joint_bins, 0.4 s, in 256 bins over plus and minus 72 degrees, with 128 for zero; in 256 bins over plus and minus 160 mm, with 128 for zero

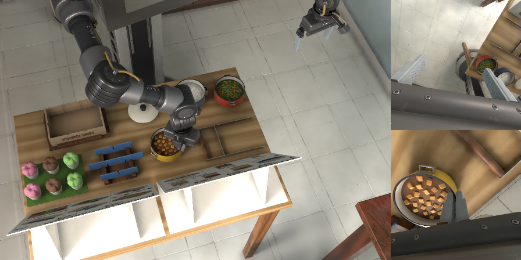R joints 91 8 -121 86 -59 3 -142, 524 -97 53, -1 0 -100, 76 65 0, 4. L joints -38 140 32 106 -61 31 145, 494 393 332, 0 0 -100, 0 -100 0, 110. Torso joints 780. Base. Camera 1167 -431 1475, -42 25 -87, 46 89 3

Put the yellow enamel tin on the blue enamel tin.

130 129 129 131 127 128 130 1 129 128 128 129 128 128 128 255 128 128 128 128
